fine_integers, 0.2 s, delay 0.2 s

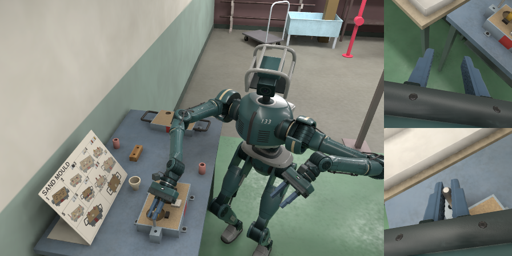R 763 -48 135, 82 17 -54, 20 -98 -1, 11. L 464 314 236, 76 -32 -57, -39 -92 0, 42. Base. Camera 1255 572 1067, -63 -54 -56, -65 76 1
76302,-4814,13507,-26613,-2574,-14449,1106,46408,31355,23617,25841,-5201,13452,4233,0,0,0

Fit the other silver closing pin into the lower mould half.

76857,-4133,13270,-26592,-2538,-14396,0,46401,31356,23622,25841,-5201,13454,4233,-11,5,-1
